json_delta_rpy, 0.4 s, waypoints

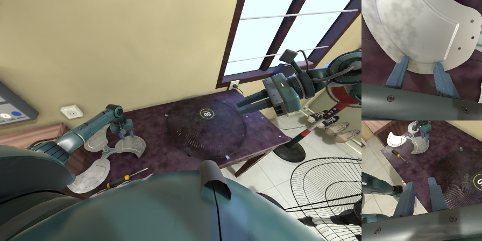R 419 -113 1139, 0 77 -64, 100 0 0, 24. L 452 418 765, -7 -3 -100, -48 88 0, 44. Base. Head 11 49. Camera 106 15 1396, 65 13 -75, 20 -98 0

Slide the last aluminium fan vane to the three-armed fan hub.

{"right": {"position": {"x": -0.3, "y": -0.1, "z": 0.0}, "rotation": {"roll": -0.2, "pitch": 0.2, "yaw": 0.0}, "grip": 0.21}, "left": {"position": {"x": -0.7, "y": -0.7, "z": 8.8}, "rotation": {"roll": -0.3, "pitch": 0.1, "yaw": 0.0}}, "head": {"pan": 0.0, "tilt": -0.2}}
